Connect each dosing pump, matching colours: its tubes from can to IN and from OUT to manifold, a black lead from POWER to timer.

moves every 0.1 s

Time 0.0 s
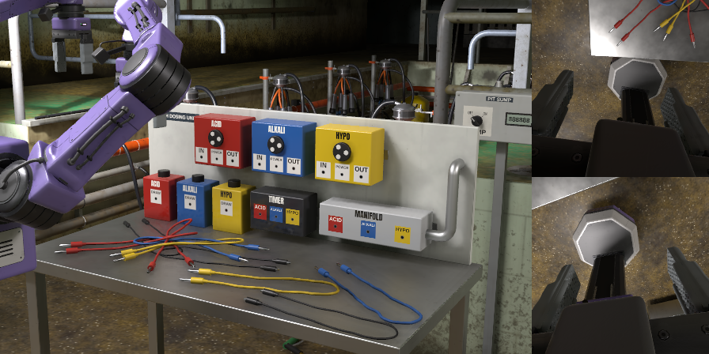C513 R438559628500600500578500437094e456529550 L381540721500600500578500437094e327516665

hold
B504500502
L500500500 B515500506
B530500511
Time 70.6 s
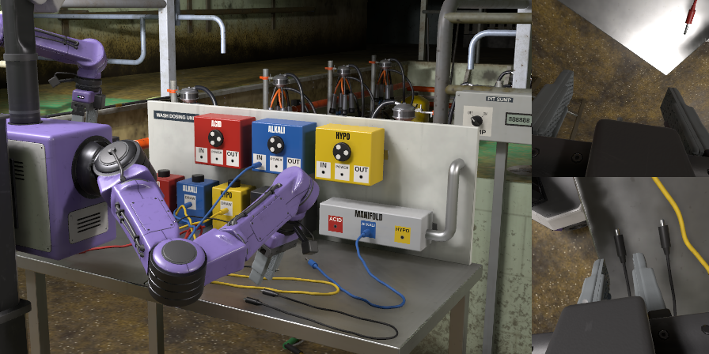C513 R497640621466591525561501580027e463609544 L379586744486599501489500401094e317513699

R487535510510499512500e488517504
R493525505506499506500e494504499
R496515502e498498498
R499507500e499498498
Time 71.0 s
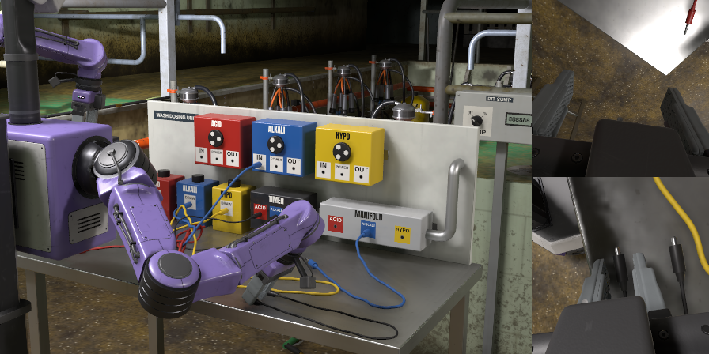C513 R493651623456583533559500580027e460613545 L379586744486599501489500401094e317514699

R500502500500500500473
hold
Re502494498
hold
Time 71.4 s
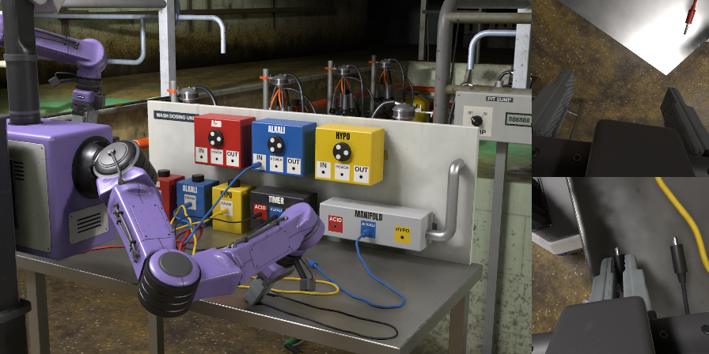C513 R493651623456583533559500580011e460612544 L379586744486599501489500401094e317514699

hold
hold
R500490500
R500479503
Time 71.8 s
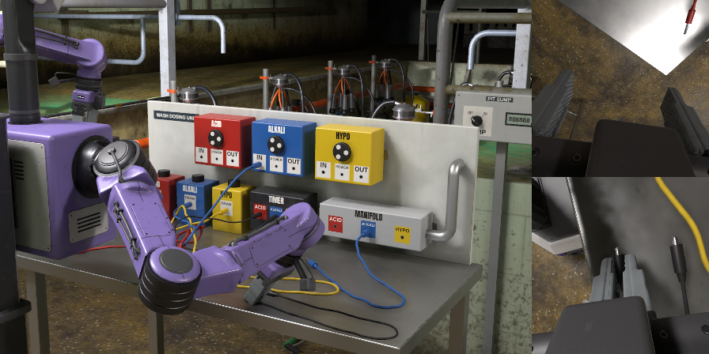C513 R493651623456583533560500580011e461611544 L379586744486599501489500401094e317513700

R501463512
R503454525500502500500e529480506
R506452544500507501500e540481515
R508459560500514501500
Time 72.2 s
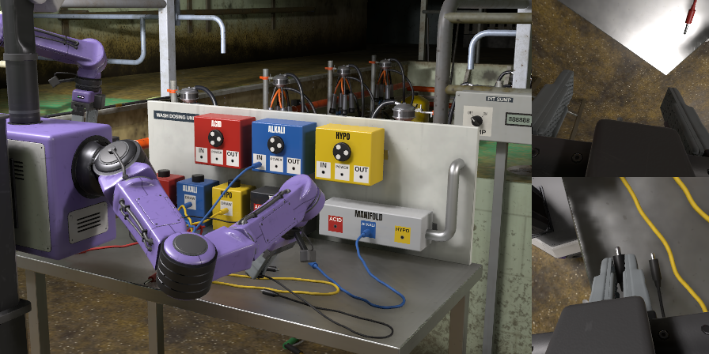C513 R495636631457584534562500579011e470604545 L379586744486599501489500401094e317513700

R511469572501524501500
R513478578501533500500
R514486581502540500500
R515492582502543500500
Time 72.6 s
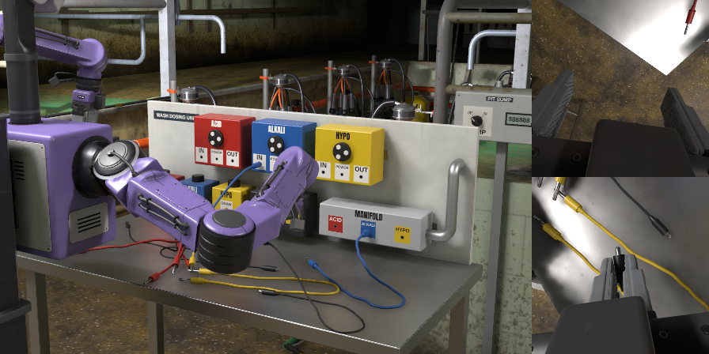C513 R499627657470584546585501553011e485595555 L379586744486599502489500401094e317513699

R516497582502544499500
R518501582502545499500
R518505580502545499500
R517509578503544499500
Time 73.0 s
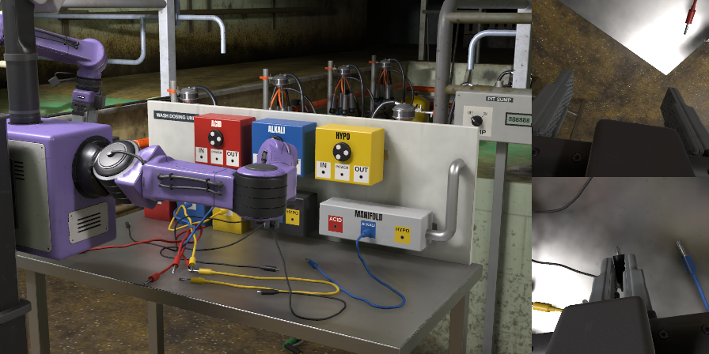C513 R505627686499584555600501502011e500576573 L379586744486599502489500401094e317513699

R516514574503542499500
R515519568502538499500
R515519557502530499500
R515516545502520499500
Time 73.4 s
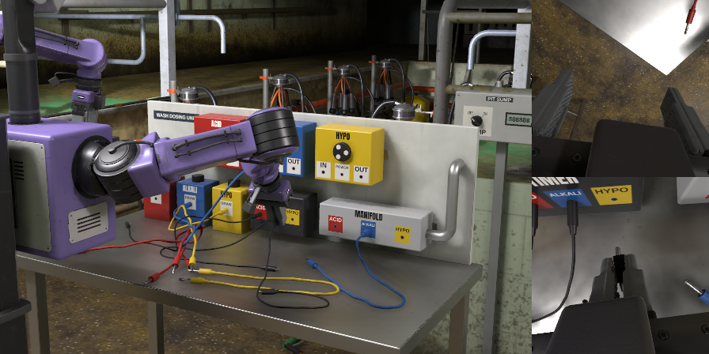C513 R510633711524583550590500456011e503558605 L379586744486599502489500401094e317513699

R513509529502511499500
R510504517
R506500507
R503500503
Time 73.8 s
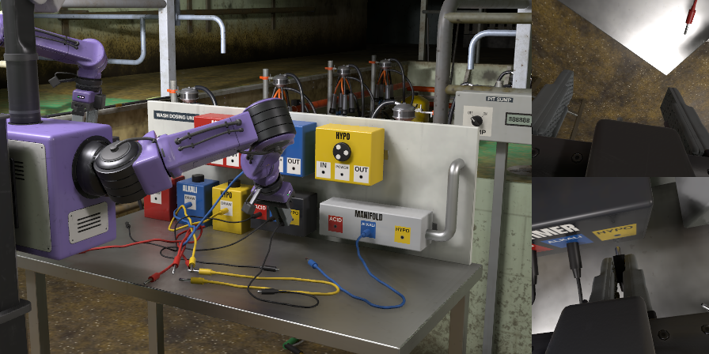C513 R514636719530582549585500448011e502557615 L379586744486599501489500401094e317513699

hold
hold
hold
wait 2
R501500499
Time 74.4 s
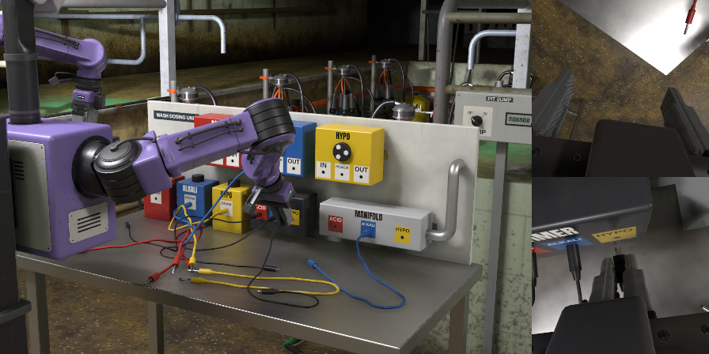C513 R514636719530582549585500448011e502557616 L379586744486599501489500401094e317513699

hold
hold
hold
R501499502
R503499506
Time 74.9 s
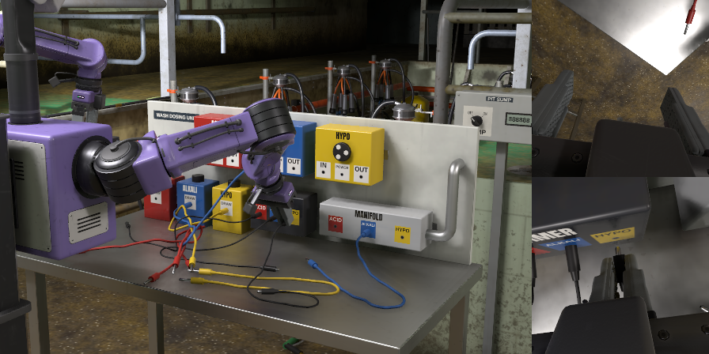C513 R514636719530582549585500448011e502557615 L379586744486599501489500401094e317513699

R505499509
R506500510
R504500508
hold
